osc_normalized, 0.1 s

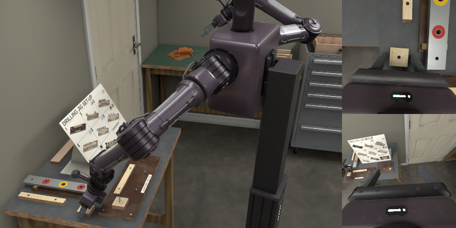R 362 -412 516, 71 24 -66, 26 -96 -7, 110. L 478 416 19, 42 9 -90, 20 -98 0, 68. Base. Camera -294 1147 968, 42 -77 -47, -88 -47 -1

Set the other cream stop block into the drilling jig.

[0.000, 0.000, 0.000, 0.000, 0.000, 0.000, -1.00, 0.000, 0.000, 0.000, 0.000, 0.000, 0.000, 0.30, 0.000, 0.000, 0.000]
